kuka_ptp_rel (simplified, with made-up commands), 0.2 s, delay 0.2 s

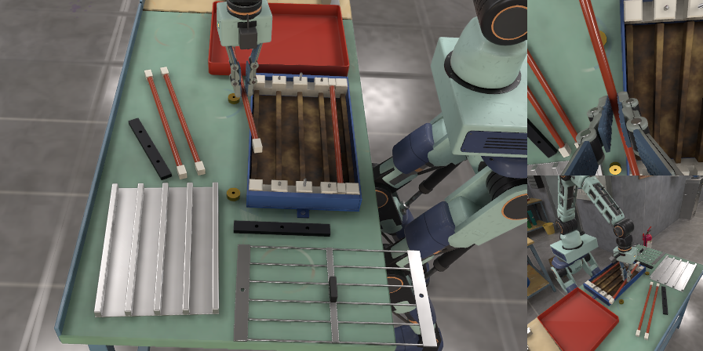R joints 3 29 5 106 -3 45 81, 504 10 111, -1 0 -100, -98 -21 1, 10. Torso joints 329. Base. Camera 476 982 941, -2 -66 -75, -100 -2 4

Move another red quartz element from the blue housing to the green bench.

PTP_REL {A1 0.33, A2 6.56, A3 -0.17, A4 -7.98, A5 -0.96, A6 1.24, A7 -3.43}
GRIP(0.1)
